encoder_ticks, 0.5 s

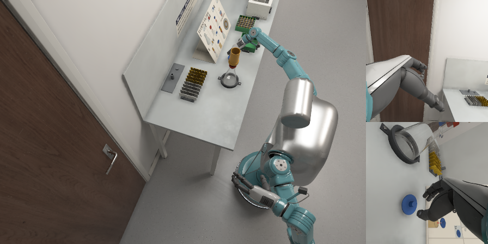R joints 66 58 -33 48 94 -70 -92, 607 -551 867, 33 -20 -92, 52 85 0, 37, tips 15 21 125, 23 73 125, 7 73 126. L joints 108 128 -22 112 137 -80 50, 205 405 1328, 57 -60 -56, -82 -45 -34, 96, tips 15 12 123, 21 -106 124, 4 -106 125. Torso joints 225. Base. Camera 279 706 2262, 25 -38 -89, -88 -47 -5
2800,2703,1667,2589,3119,1256,1003,37,15,21,125,23,73,125,7,73,126,3279,3509,1798,3324,3604,1140,2620,96,15,12,123,21,-106,124,4,-106,125,225,0,0,2048

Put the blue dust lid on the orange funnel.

2757,2682,1680,2561,3129,1291,961,26,15,27,124,23,69,125,7,67,126,3279,3509,1798,3324,3604,1139,2620,96,15,12,123,21,-106,124,4,-106,125,225,0,0,2048
